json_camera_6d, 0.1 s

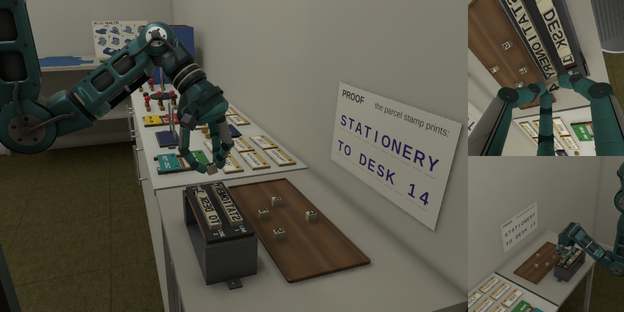R -36 9 713, 20 88 43, -77 -13 63, 14, tips 0 -8 153, 25 14 154, -7 4 153. Base. Camera 1173, 0 -92 -39
{"arm": {"position": [-0.036, 0.009, 0.713], "rotation": [-0.611, 0.453, -0.649, -0.766, -0.131, 0.629], "gripper": 0.014, "thumb": [0.000, -0.008, 0.153], "index": [0.025, 0.014, 0.154], "middle": [-0.007, 0.004, 0.153]}, "base": [0.000, 0.000, 0.000]}

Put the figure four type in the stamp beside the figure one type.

{"arm": {"position": [-0.063, 0.025, 0.719], "rotation": [-0.633, 0.460, -0.623, -0.747, -0.149, 0.648], "gripper": 0.000, "thumb": [0.000, -0.006, 0.152], "index": [0.018, 0.011, 0.151], "middle": [-0.004, 0.002, 0.150]}, "base": [0.000, 0.000, 0.000]}
